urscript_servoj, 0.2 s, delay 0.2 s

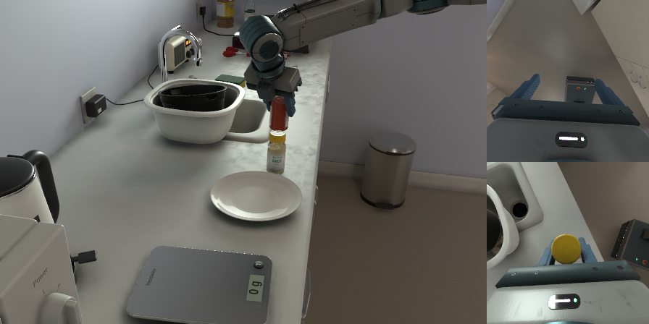R joints -11 78 75 62 -100 141, 311 -796 164, -46 -21 -86, -42 91 0, 42. L joints 47 0 67 0 -114 0, 724 239 183, 0 0 -100, 0 -100 0, 110. Torso joints 927. Camera 951 -21 572, -50 -72 -48, -83 56 2
servoj([-0.1972, 1.3560, 1.3121, 1.0752, -1.7418, 2.4598]) # right
rq_move(158) # right
servoj([0.8250, 0.0019, 1.1703, 0.0012, -1.9944, -0.0012]) # left
rq_move(0) # left
set_torso([0.927])

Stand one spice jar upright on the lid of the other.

servoj([-0.1647, 1.3146, 1.3059, 1.0156, -1.7594, 2.4541]) # right
rq_move(181) # right
